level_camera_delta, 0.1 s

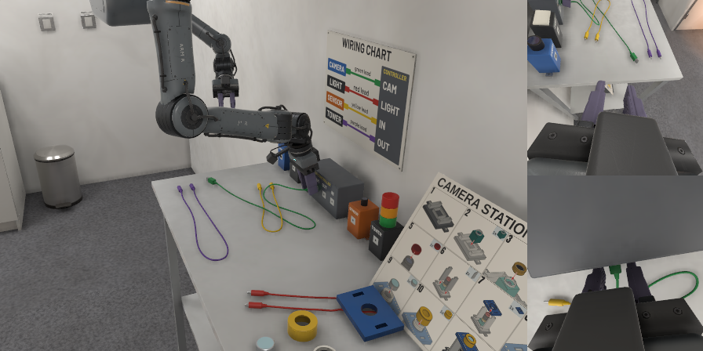R 131 633 1282, 23 97 9, 37 0 -93, 33. L -134 504 1658, 11 56 -82, -99 0 -13, 30. Base. Camera 685, 0 42 91, 100 1 0

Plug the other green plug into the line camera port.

R496478498500500500500 L500500500
